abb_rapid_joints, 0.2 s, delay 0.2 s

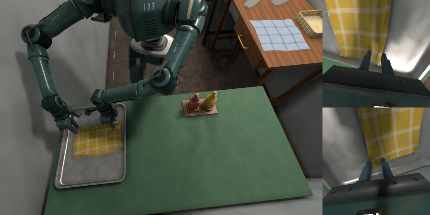R joints 77 42 -103 74 -98 51 -81, 577 -258 29, 25 10 -96, 85 45 27, 28. L joints 75 -6 -105 65 -114 75 6, 491 -68 28, 24 10 -97, -92 -29 -26, 28. Torso joints 413. Base. Camera 660 277 796, -40 -14 -91, -28 96 -2
T_ROB_R: MoveAbsJ [77.1,41.6,-103.0,74.4,-98.1,51.3,-80.5], vmax, fine, tool0;
T_ROB_R: g_MoveTo 28.2;
T_ROB_L: MoveAbsJ [75.1,-5.6,-104.7,65.2,-113.8,74.6,6.2], vmax, fine, tool0;
T_ROB_L: g_MoveTo 28.4;
Set_torso [413.1];
Set_base [0.0,0.0,0.0];

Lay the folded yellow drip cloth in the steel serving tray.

T_ROB_R: MoveAbsJ [79.4,43.6,-103.2,78.1,-98.5,52.6,-79.0], vmax, fine, tool0;
T_ROB_R: g_MoveTo 60.2;
T_ROB_L: MoveAbsJ [77.1,-4.9,-103.7,68.1,-112.8,76.6,7.2], vmax, fine, tool0;
T_ROB_L: g_MoveTo 60.4;
Set_base [0.0,0.2,0.0];
